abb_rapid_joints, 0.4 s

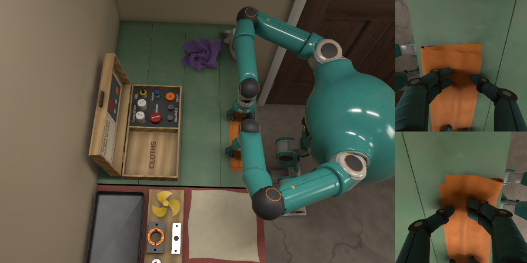R joints 119 57 -79 126 93 -84 -85, 398 -74 778, 0 0 -100, -100 0 0, 23, tips 0 -21 146, 12 20 146, -12 20 146. L joints 135 60 -99 126 -82 70 90, 403 89 778, 0 0 -100, 100 -1 0, 36, tips 0 27 146, 12 -26 147, -12 -26 147. Torso joints 311. Base. Camera 614 646 2126, -3 -44 -90, -100 -2 4
T_ROB_R: MoveAbsJ [118.7,57.4,-79.4,125.8,92.5,-83.6,-85.2], vmax, fine, tool0;
T_ROB_R: g_MoveTo 23.4;
T_ROB_R: Set_thumb [0.0,-20.8,145.5];
T_ROB_R: Set_index [11.5,19.6,146.3];
T_ROB_R: Set_middle [-11.5,19.6,145.9];
T_ROB_L: MoveAbsJ [134.6,60.3,-98.9,126.0,-81.7,69.9,90.4], vmax, fine, tool0;
T_ROB_L: g_MoveTo 35.8;
T_ROB_L: Set_thumb [0.0,27.2,146.2];
T_ROB_L: Set_index [11.5,-26.0,146.8];
T_ROB_L: Set_middle [-11.5,-25.5,146.8];
Set_torso [310.7];
Set_base [0.0,0.0,0.0];

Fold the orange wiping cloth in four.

T_ROB_R: MoveAbsJ [118.6,56.8,-78.9,132.8,92.0,-83.7,-77.7], vmax, fine, tool0;
T_ROB_R: g_MoveTo 24.2;
T_ROB_R: Set_thumb [0.0,-20.8,144.7];
T_ROB_R: Set_index [11.5,20.9,146.8];
T_ROB_R: Set_middle [-11.5,20.6,146.2];
T_ROB_L: MoveAbsJ [135.0,60.3,-98.3,133.4,-83.4,69.4,98.2], vmax, fine, tool0;
T_ROB_L: g_MoveTo 36.6;
T_ROB_L: Set_thumb [0.0,26.1,145.2];
T_ROB_L: Set_index [11.5,-26.8,146.6];
T_ROB_L: Set_middle [-11.5,-26.9,147.4];
